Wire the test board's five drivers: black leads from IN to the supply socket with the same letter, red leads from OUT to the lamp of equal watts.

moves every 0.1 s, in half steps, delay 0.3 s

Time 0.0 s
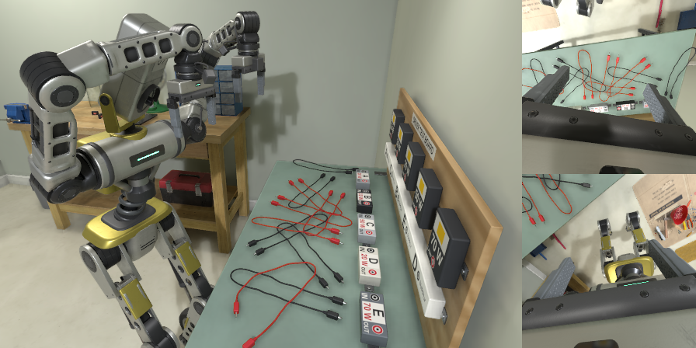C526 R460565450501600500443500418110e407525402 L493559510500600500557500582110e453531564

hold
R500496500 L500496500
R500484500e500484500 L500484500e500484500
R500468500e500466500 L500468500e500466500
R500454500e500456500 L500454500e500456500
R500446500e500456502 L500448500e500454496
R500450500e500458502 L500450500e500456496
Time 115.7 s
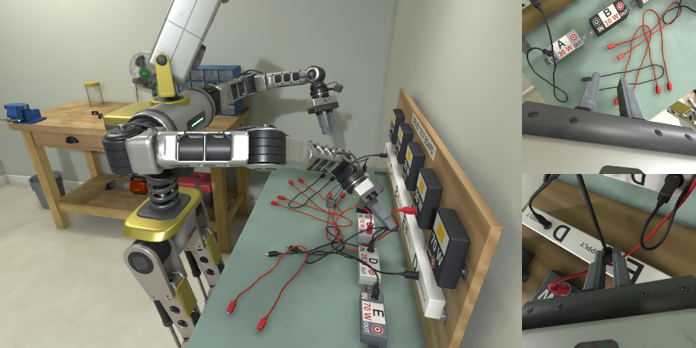C526 R583621416555556438518564574012e504562406 L564600536522590462414500449027e488563588

R510500499
R512500499
R518500496
R523500494
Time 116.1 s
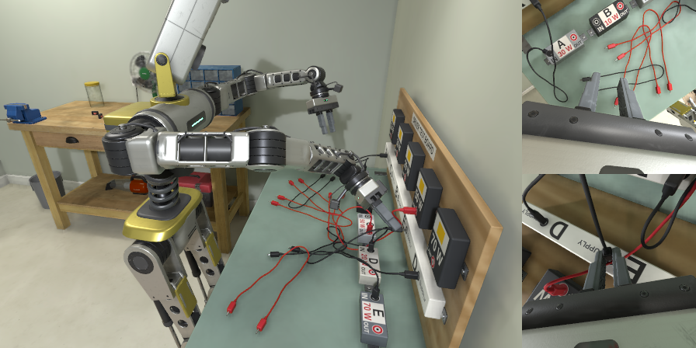C526 R586621415555556438518564574012e504563407 L564600536522590462414500449027e488563588

R529500493
R527500493
R529500491
R527500491
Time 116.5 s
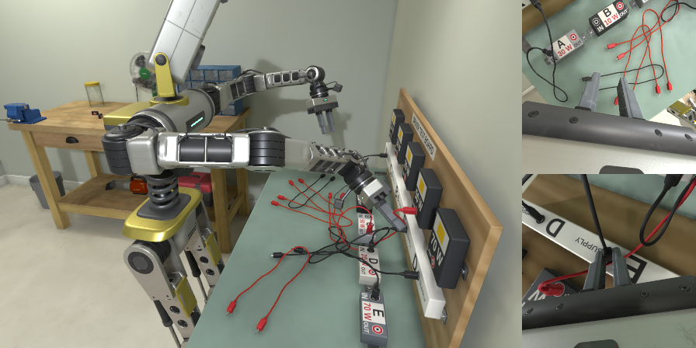C526 R588621415554556438518564574012e504565409 L564600537523590462414500449027e488563588

R514500495e501488494
R500500498
R496500498
R498500500
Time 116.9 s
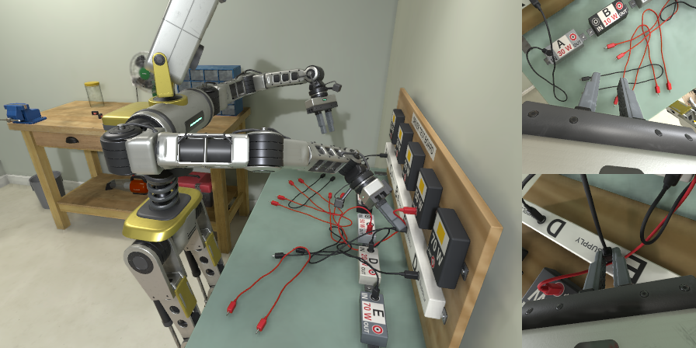C526 R588621415553557437518565574012e504566411 L564599537523590462414501449027e488563588

hold
hold
R504500500500500500504
R508500499500500500512
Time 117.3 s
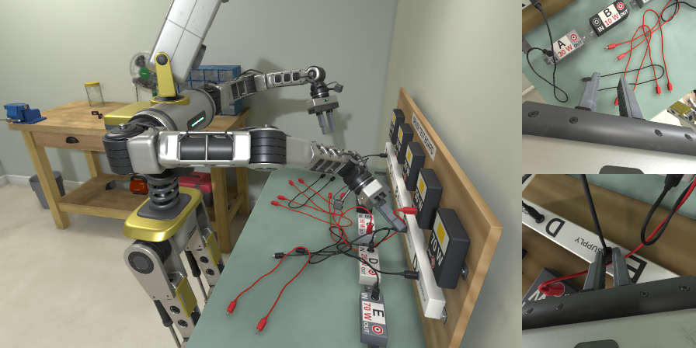C526 R588621415556556438518564574012e504563408 L564600537522590462414500449027e488563588

hold
R498500502
R475484513
R450470523502504500500
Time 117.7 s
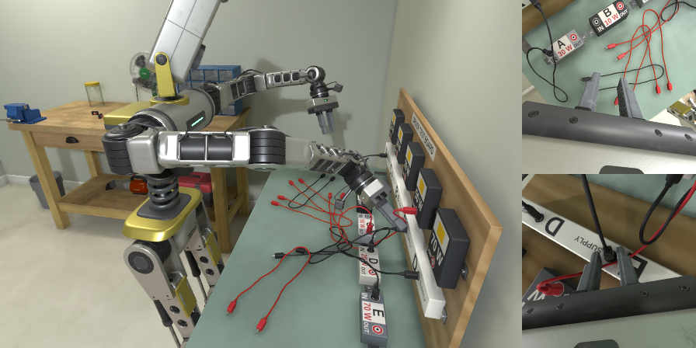C526 R589621415556556438518564574024e504564409 L564600536522590462414500449027e488563588

R433464513506516501500
R425470496510528503503
R427480477514534503500
R428486465514536503500e490476459
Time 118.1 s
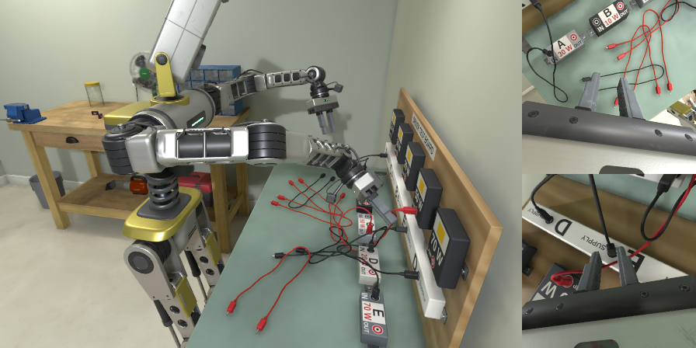C526 R582617418554557438520563575024e504560406 L564600537522590462414500449027e488563588

R431492457514536501500e487480453
R435496454514536499500e487488451
R439500452514536497500e485492449
R441504454514534497500
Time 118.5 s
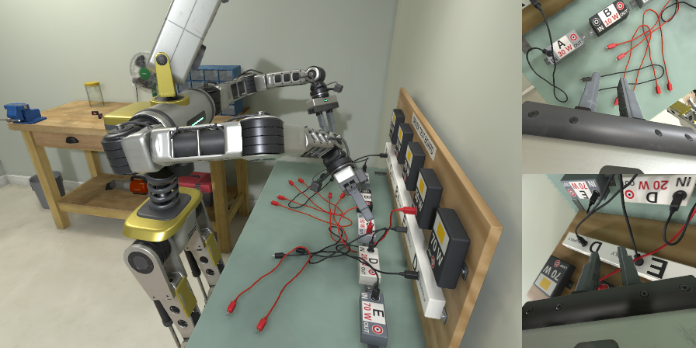C526 R566613413538564433537556574027e502554399 L564600536522590462414500449027e488563588

R441506458512534497500
R442508462512536495500
R444510466509534493500e482498460
R444512468509534491500e483488468
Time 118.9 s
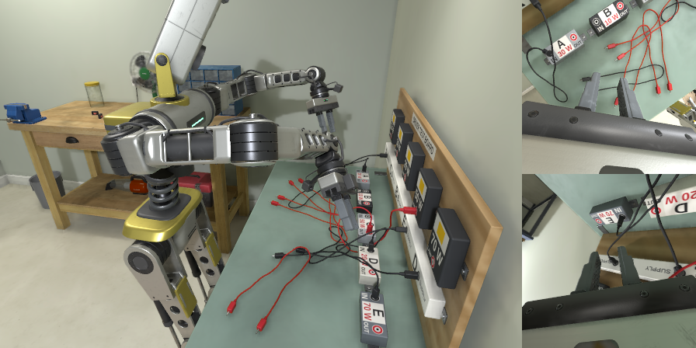C526 R553613403522570432557547567027e499552387 L564600536522590462414500449027e488563588

R447514469507534489500e483488472
R449516473507534489500e483498470
R451516475505534489500e483498472
R451516477505536489500e486492479
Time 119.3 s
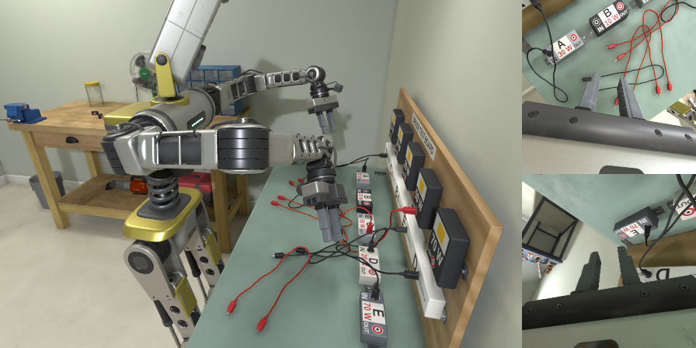C526 R540615396509574434576538553027e495551378 L564600536522590462414500449027e488563588

R452518479503536490500e486496479
R454518481501534488500e486506477
R456520480501534488500e486512477
R456520482499534488500
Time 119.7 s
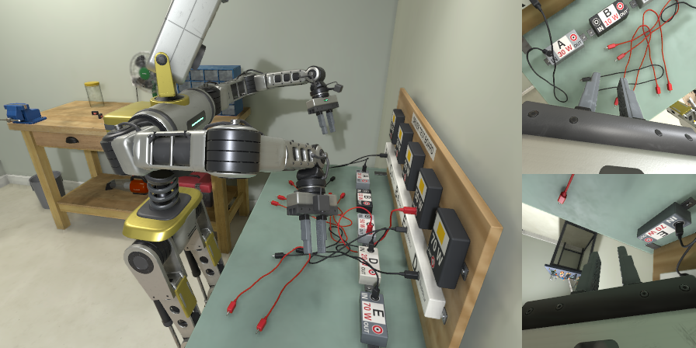C526 R528620390497577436591528529027e490549371 L564600536522590462414500449027e488563588

R458522484499534488500
R460524484497534488500
R462524484497534488500
R462524484495534490500
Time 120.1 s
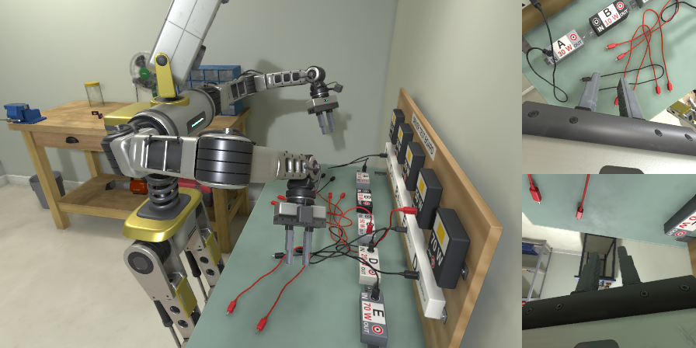C526 R519623386490577437598520508027e488551367 L564600536522590462414500449027e488563588

R464528486495534490500
R469530487493534489500
R471534487493534491500
R477536488493532491500
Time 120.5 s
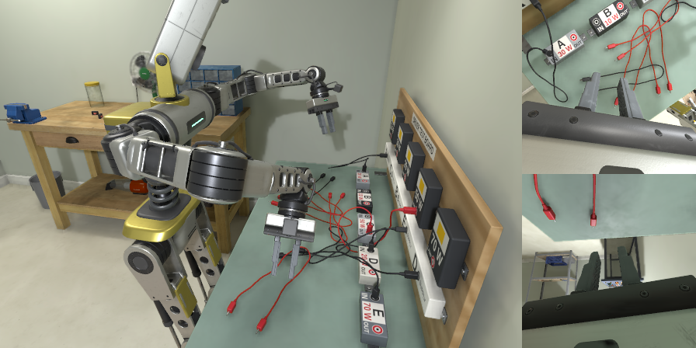C526 R510630382479576439597510479027e485556363 L564600536522590462414500449027e488563588

R483536492493528493500
R489534495493522495500e504516504
R494522497
hold
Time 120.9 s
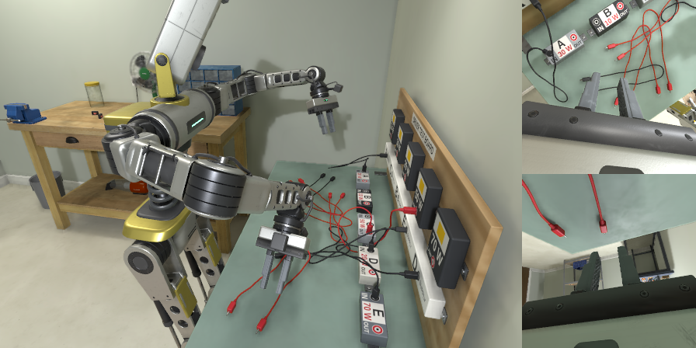C526 R505637380470575441591502458027e484561361 L564600536522590462414500449027e488563588

hold
hold
R490526481
R480552464
R482556466500498500500
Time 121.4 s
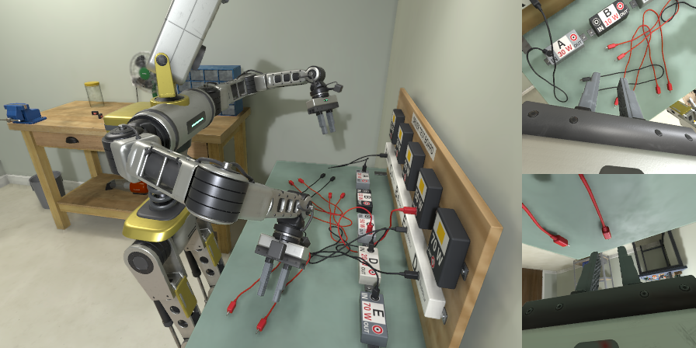C526 R504640379467574441587500451027e485563362 L564600536522590462414500449027e488563588

R490544481
R495528492
R498516498
R500508500
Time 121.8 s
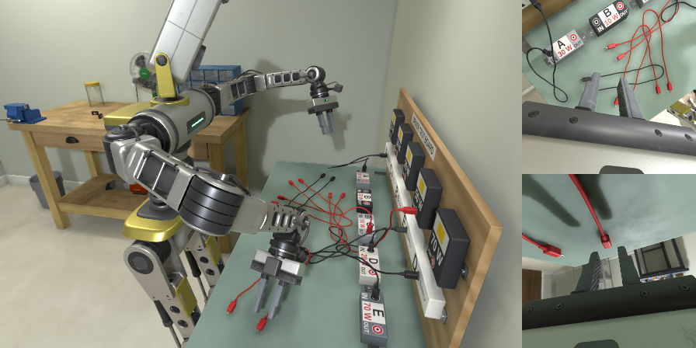C526 R501649374468574441588500452027e482567359 L564600536522590462414500449027e488563588

hold
hold
R500500500500500500473
hold
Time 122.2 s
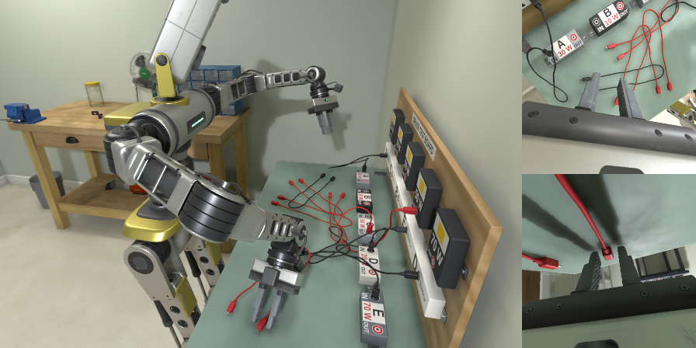C526 R500653373468574441588500452027e482570360 L564600536522590462414500449027e488563588

hold
hold
hold
hold
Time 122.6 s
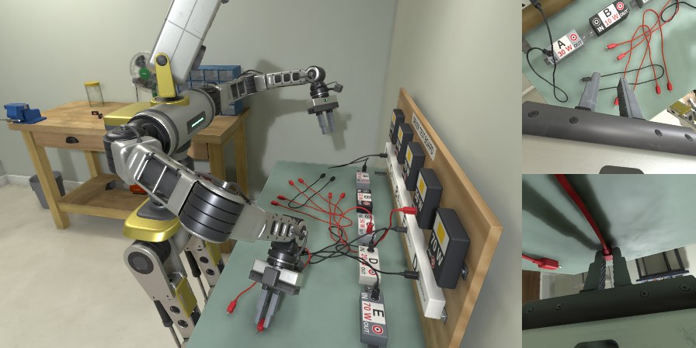C526 R500653373468574441588500452012e482570360 L564600536522590462414500449027e488563588

R502472500510502495500
R506444499517506490500
R510434499525508485500e452450459 Le500500502
R516436498529510485500
R524438498530510483500
R532442497532510481500
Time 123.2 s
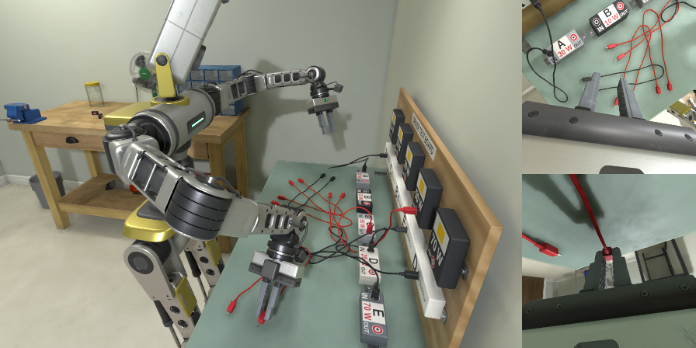C526 R501644373472582451586499449012e475563353 L564600536522590462414500449027e488563588

R540446496530512479500
R548452493530512479500
R554460492530510479500
R557468492528510477500
